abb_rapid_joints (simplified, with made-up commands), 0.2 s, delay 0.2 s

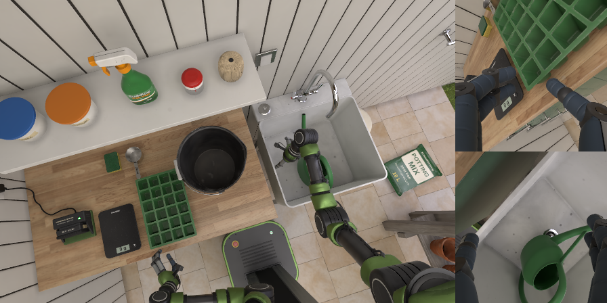R joints 6 17 73 25 -110 34, 569 -224 35, 24 2 -97, 75 -64 17, 126, tips 0 -75 146, 12 74 147, -12 74 147. L joints 75 -25 124 21 -106 -41, 279 432 123, 77 16 -61, -46 -52 -72, 37, tips 0 27 146, 12 -26 146, -12 -26 146. Torso joints 816. Camera 368 118 1307, 22 -6 -97, -29 -96 0
T_ROB_R: MoveAbsJ [6.3,17.1,73.2,25.0,-110.0,34.4], v10, fine, tool0;
T_ROB_R: g_MoveTo 126.1;
T_ROB_R: Set_thumb [0.0,-74.8,145.6];
T_ROB_R: Set_index [11.5,73.6,146.8];
T_ROB_R: Set_middle [-11.5,73.6,146.8];
T_ROB_L: MoveAbsJ [75.0,-25.0,124.4,20.9,-106.0,-41.3], v10, fine, tool0;
T_ROB_L: g_MoveTo 36.5;
T_ROB_L: Set_thumb [0.0,27.4,145.7];
T_ROB_L: Set_index [11.5,-26.2,146.4];
T_ROB_L: Set_middle [-11.5,-26.2,146.4];
Set_torso [815.8];

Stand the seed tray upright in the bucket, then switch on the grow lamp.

T_ROB_L: MoveAbsJ [67.2,-25.2,122.7,12.3,-99.2,-53.6], v200, fine, tool0;
T_ROB_L: g_MoveTo 36.8;
T_ROB_L: Set_thumb [0.0,27.7,145.8];
T_ROB_L: Set_index [11.5,-26.1,146.7];
T_ROB_L: Set_middle [-11.5,-26.1,146.7];
